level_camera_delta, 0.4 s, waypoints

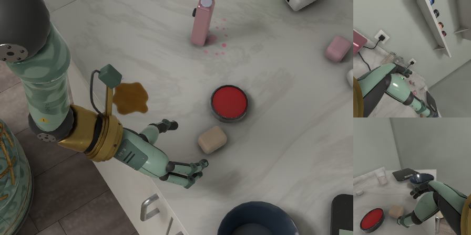R 74 788 279, 67 60 45, 56 0 -83, 58, tips 13 4 105, 18 75 106, 4 74 105. L -98 625 613, 53 -5 -85, -84 -14 -52, 81, tips 13 10 103, 18 -89 104, 3 -89 105. Camera 1610, 7 92 38, 100 -8 0

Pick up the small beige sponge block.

R531530520501500498485t500507500i500493500m500492500 L500500500
